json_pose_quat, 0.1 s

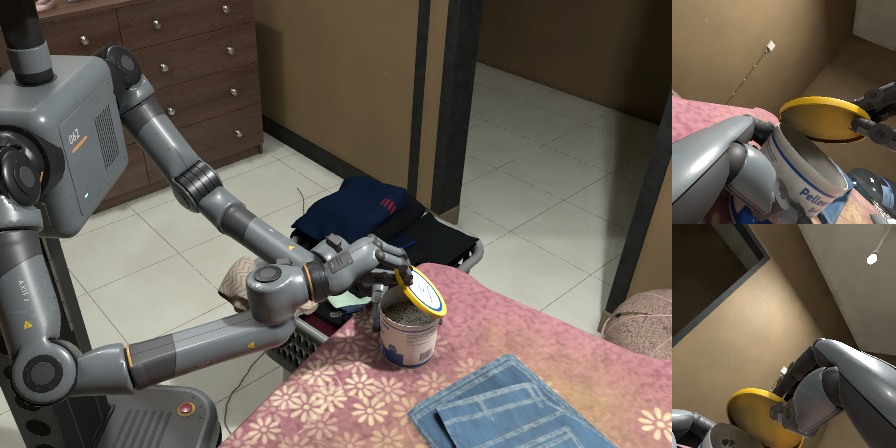R 689 -158 181, 78 30 -55, 51 20 84, 1, tips 17 32 123, 24 51 124, 6 50 124, -13 48 121. L 705 -145 63, 25 -95 -17, -97 -24 -10, 96, tips 17 7 124, 30 -110 122, 6 -104 125, -17 -100 121. Camera 668 -1021 859, -8 82 -56, 100 9 -1
{"right": {"position": [0.689, -0.158, 0.181], "rotation": [0.271, 0.499, 0.724, 0.391], "gripper": 0.001, "thumb": [0.017, 0.032, 0.123], "index": [0.024, 0.051, 0.124], "middle": [0.006, 0.050, 0.124], "ring": [-0.013, 0.048, 0.121]}, "left": {"position": [0.705, -0.145, 0.063], "rotation": [0.366, 0.583, -0.497, 0.529], "gripper": 0.096, "thumb": [0.017, 0.007, 0.124], "index": [0.030, -0.110, 0.122], "middle": [0.006, -0.104, 0.125], "ring": [-0.017, -0.100, 0.121]}}

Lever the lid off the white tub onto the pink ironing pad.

{"right": {"position": [0.702, -0.150, 0.202], "rotation": [0.270, 0.499, 0.725, 0.390], "gripper": 0.000, "thumb": [0.018, 0.048, 0.118], "index": [0.023, 0.038, 0.119], "middle": [0.006, 0.044, 0.121], "ring": [-0.013, 0.046, 0.120]}, "left": {"position": [0.706, -0.144, 0.063], "rotation": [0.366, 0.583, -0.497, 0.528], "gripper": 0.082, "thumb": [0.017, -0.015, 0.127], "index": [0.029, -0.096, 0.126], "middle": [0.006, -0.096, 0.125], "ring": [-0.017, -0.097, 0.121]}}
